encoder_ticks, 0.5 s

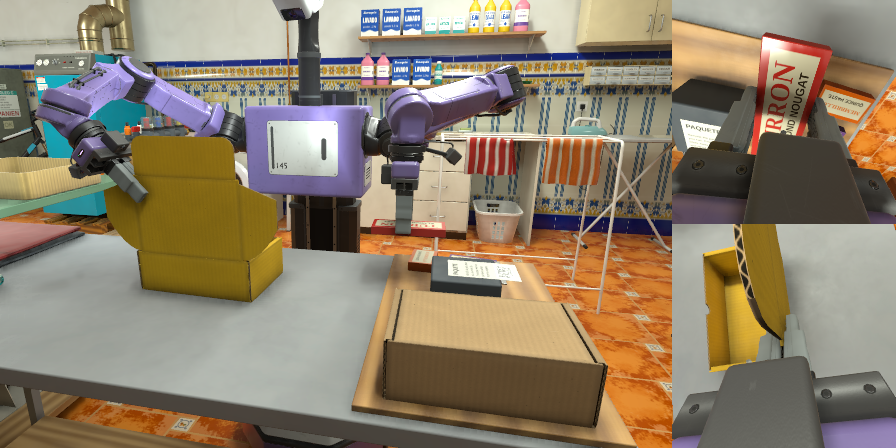R joints 132 36 35 77 17 -76 -64, 589 -168 999, 2 71 -70, 100 -3 0, 7. L joints 149 62 34 116 -43 -93 -21, 452 308 931, 5 1 -100, -100 -3 -5, 54. Torso joints 654. Base. Camera 1299 374 1166, -94 -22 -27, -23 97 0
3546,2460,2449,2927,2247,1182,1316,7,3748,2756,2436,3369,1563,985,1814,54,654,0,0,2048

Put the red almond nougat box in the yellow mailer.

3546,2460,2449,2927,2246,1181,1316,0,3612,2486,2572,3292,1635,1107,1886,51,654,0,0,2048
